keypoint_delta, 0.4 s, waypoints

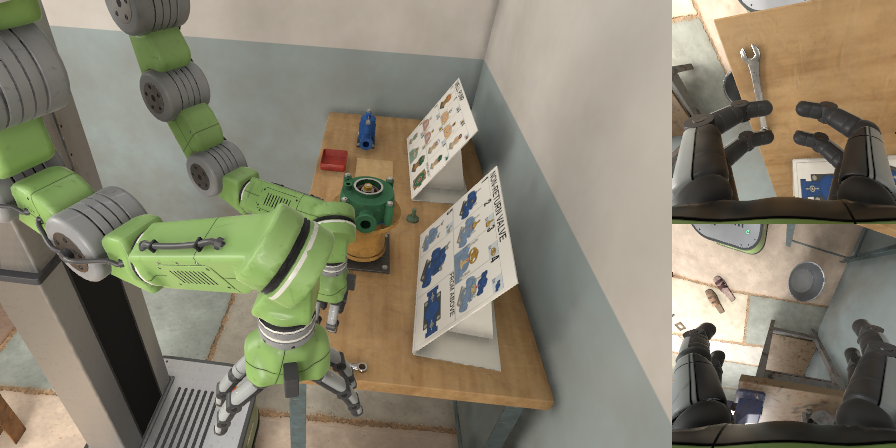R -33 529 299, 0 100 -1, 99 0 17, 126, tips 18 -82 142, 18 82 142, -18 82 142, -18 -82 142. L 22 743 619, 2 100 1, 26 -1 97, 22, tips 19 19 131, 18 -19 131, -18 -19 131, -18 19 131. Base. Camera 836, 3 62 78, 100 -5 0

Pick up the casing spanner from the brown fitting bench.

R500500500t500499500i500500500m500500500r500500500 L477562461494501494500500502t500500500i500500500m500500500r500500500
